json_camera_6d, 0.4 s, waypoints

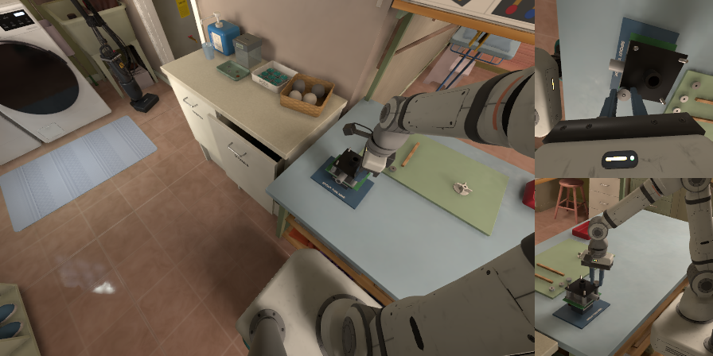R 284 -12 591, 0 53 85, 42 -77 48, 23. Base. Camera 626, 0 -53 -85
{"arm": {"position": [0.284, -0.012, 0.591], "rotation": [-0.905, -0.359, 0.227, 0.424, -0.768, 0.480], "gripper": 0.023}, "base": [0.000, 0.000, 0.000]}

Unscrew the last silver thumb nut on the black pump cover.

{"arm": {"position": [0.284, -0.013, 0.590], "rotation": [-0.860, 0.434, -0.270, -0.511, -0.727, 0.459], "gripper": 0.020}, "base": [0.000, 0.000, 0.000]}
